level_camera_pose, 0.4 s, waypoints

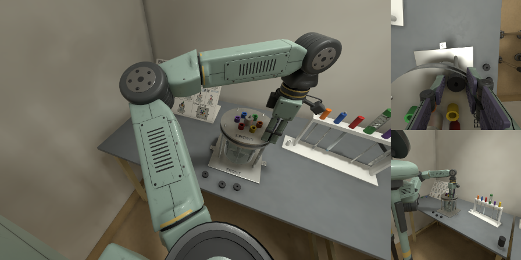R 251 347 338, 0 100 0, -44 0 -90, 33. Base. Head 22 45. Camera 1352, 0 70 71, 100 0 0
R563587335500600500456500410033 B500500500 E500500

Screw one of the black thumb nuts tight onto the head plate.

R563587335500600500542500409033
